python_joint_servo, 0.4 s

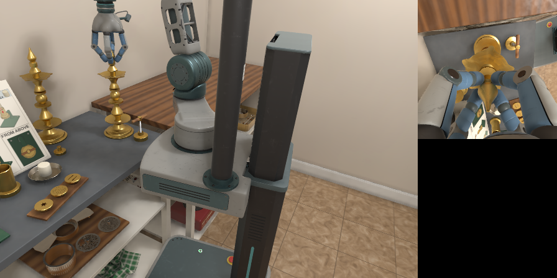R joints 60 -46 8 93 0 80 -130, 492 -228 282, 0 0 -100, -45 89 0, 23, tips 0 -20 158, 21 0 158, 0 22 158, -20 0 158. Torso joints 594. Base. Camera -184 729 579, 24 -84 -49, -95 -30 6
arm.servo_j([1.045, -0.808, 0.136, 1.618, -0.002, 1.390, -2.277])
arm.gripper.move(0.023)
arm.move_thumb(0.000, -0.020, 0.158)
arm.move_index(0.021, 0.000, 0.158)
arm.move_middle(0.000, 0.022, 0.158)
arm.move_ring(-0.020, 0.000, 0.158)
torso.move(0.594)
base.move(0.000, 0.000, 0.000)

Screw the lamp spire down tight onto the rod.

arm.servo_j([0.937, -0.663, 0.083, 1.683, -0.006, 1.375, -1.402])
arm.gripper.move(0.005)
arm.move_thumb(0.000, -0.009, 0.151)
arm.move_index(0.002, 0.000, 0.148)
arm.move_middle(0.000, 0.003, 0.148)
arm.move_ring(-0.003, 0.000, 0.148)
